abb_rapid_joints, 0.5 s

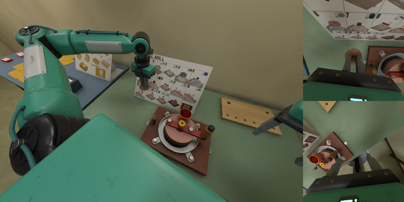R joints 109 50 -78 133 -63 100 -73, 366 -181 278, 0 1 -100, -34 -94 -1, 80. L joints 118 67 -110 125 101 -88 55, 455 319 178, 1 1 -100, -1 -100 -1, 14. Torso joints 561. Base. Camera 118 44 547, 54 36 -76, 56 -83 0
T_ROB_R: MoveAbsJ [108.8,50.1,-77.8,133.3,-62.8,99.8,-73.2], vmax, fine, tool0;
T_ROB_R: g_MoveTo 80.2;
T_ROB_L: MoveAbsJ [117.7,67.3,-110.4,125.1,100.7,-88.3,55.3], vmax, fine, tool0;
T_ROB_L: g_MoveTo 14.5;
Set_torso [560.5];
Set_base [0.0,0.0,0.0];

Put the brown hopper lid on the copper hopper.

T_ROB_R: MoveAbsJ [108.5,55.1,-77.1,133.5,-62.5,102.0,-77.5], vmax, fine, tool0;
T_ROB_L: MoveAbsJ [117.4,49.7,-106.6,128.5,105.9,-82.9,74.8], vmax, fine, tool0;
T_ROB_L: g_MoveTo 0.0;
Set_base [-0.1,0.1,0.0];
